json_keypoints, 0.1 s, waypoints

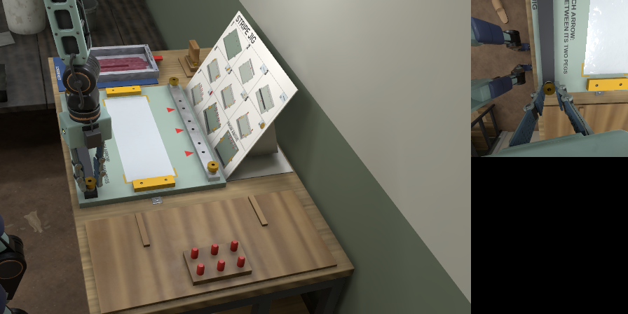R 321 -48 62, 1 -2 -100, 97 23 0, 26. Base. Camera 241 -1023 943, 32 71 -63, 94 -32 12
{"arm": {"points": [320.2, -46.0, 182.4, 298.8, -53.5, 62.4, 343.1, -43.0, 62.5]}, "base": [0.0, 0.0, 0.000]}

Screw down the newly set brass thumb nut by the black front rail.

{"arm": {"points": [315.8, -44.8, 180.5, 306.4, -43.6, 60.5, 325.9, -48.0, 60.6]}, "base": [0.2, -0.1, 0.000]}
